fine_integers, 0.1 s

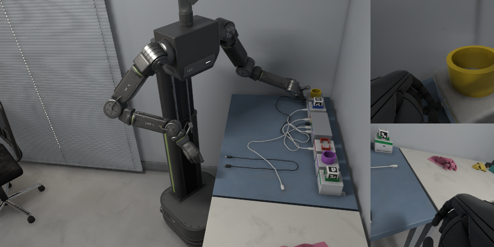R 313 -197 106, 6 34 -94, 98 -17 0, 10, tips 14 23 91, 14 56 92, 5 37 62, -8 34 55, -18 33 50. L 291 668 32, 35 30 -89, 65 -76 0, 1, tips 12 -30 90, 15 -49 93, 6 -38 52, -8 -36 47, -18 -35 43. Base. Camera 1238 -908 1152, -67 47 -58, 62 78 -9
31296,-19668,10599,-22138,-18577,-3948,1036,1417,2314,9069,1439,5561,9160,538,3659,6224,-810,3371,5539,-1832,3320,4965,29098,66775,3219,-27274,-10019,-6549,75,1225,-3021,9025,1504,-4905,9278,568,-3807,5225,-850,-3600,4693,-1824,-3534,4264,0,0,0

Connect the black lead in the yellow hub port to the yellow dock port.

31415,-19628,10595,-22140,-18569,-3914,1039,1431,2322,9139,1425,5567,9161,537,3670,6236,-830,3395,5466,-1812,3322,4941,29934,67286,3197,-27299,-9963,-6554,0,1909,-5603,7030,2222,-2308,6854,566,-3809,5216,-894,-3546,4749,-1774,-3479,4315,12,-12,-5
